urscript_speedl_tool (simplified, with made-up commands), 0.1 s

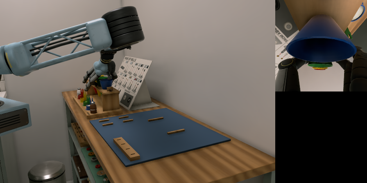R -213 266 1440, -24 78 58, -93 -1 -37, 51, tips 0 -40 176, 30 94 176, 0 34 175, -30 94 176. Base. Camera 411, -1 22 98, 100 4 0

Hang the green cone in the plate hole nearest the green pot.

speedl(in_tool([0.001, -0.005, -0.002, 0.00, 0.00, 0.00]), a=5)
rq_move(160)
set_thumb([0.000, -0.023, 0.001])
set_index([0.000, 0.041, -0.021])
set_middle([0.000, 0.020, 0.004])
set_ring([0.000, 0.039, -0.019])
set_base([0.000, 0.000, 0.00])
